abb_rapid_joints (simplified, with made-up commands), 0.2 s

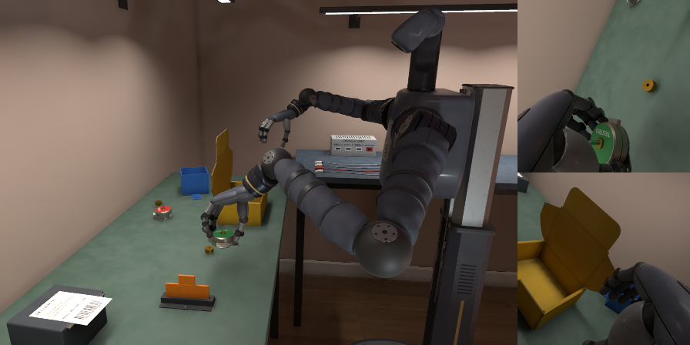R joints 59 78 -49 121 88 -49 10, 503 -250 215, 18 24 -95, 81 52 28, 62, tips 15 9 125, 21 85 125, 4 85 125, -12 87 122, -28 88 109. L joints 29 61 -29 124 35 -80 25, 515 328 99, 14 31 -94, -97 23 -7, 48, tips 16 -15 124, 21 -78 125, 3 -78 125, -13 -71 121, -28 -73 109. Torso joints 686. Base. Camera 244 1116 501, 22 -93 -28, -97 -23 0
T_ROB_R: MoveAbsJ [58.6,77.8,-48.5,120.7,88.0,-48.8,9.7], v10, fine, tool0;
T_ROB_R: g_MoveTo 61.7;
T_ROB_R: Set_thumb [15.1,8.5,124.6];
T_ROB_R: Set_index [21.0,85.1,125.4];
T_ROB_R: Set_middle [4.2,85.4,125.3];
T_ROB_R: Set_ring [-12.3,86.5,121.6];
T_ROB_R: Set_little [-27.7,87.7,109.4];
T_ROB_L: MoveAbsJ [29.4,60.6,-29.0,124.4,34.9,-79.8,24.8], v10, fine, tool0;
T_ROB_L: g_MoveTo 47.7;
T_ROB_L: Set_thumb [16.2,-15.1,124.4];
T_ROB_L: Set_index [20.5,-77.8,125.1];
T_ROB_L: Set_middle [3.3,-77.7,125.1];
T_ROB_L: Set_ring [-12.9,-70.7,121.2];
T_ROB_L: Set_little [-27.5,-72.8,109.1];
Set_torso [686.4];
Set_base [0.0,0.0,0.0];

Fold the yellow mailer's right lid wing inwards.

T_ROB_R: MoveAbsJ [58.5,77.9,-48.5,120.6,88.1,-48.7,9.5], v10, fine, tool0;
T_ROB_R: g_MoveTo 62.0;
T_ROB_R: Set_thumb [15.2,8.2,124.6];
T_ROB_R: Set_index [21.0,85.3,125.4];
T_ROB_R: Set_middle [4.1,85.3,125.3];
T_ROB_R: Set_ring [-12.3,86.3,121.6];
T_ROB_L: MoveAbsJ [36.3,57.3,-30.3,126.6,41.4,-83.2,18.2], v300, fine, tool0;
T_ROB_L: g_MoveTo 32.8;
T_ROB_L: Set_thumb [17.3,-36.8,120.7];
T_ROB_L: Set_index [20.1,-64.9,123.1];
T_ROB_L: Set_middle [3.8,-69.4,123.2];
T_ROB_L: Set_ring [-12.8,-69.5,121.0];
T_ROB_L: Set_little [-27.5,-72.7,109.1];
Set_base [-0.1,0.0,0.0];
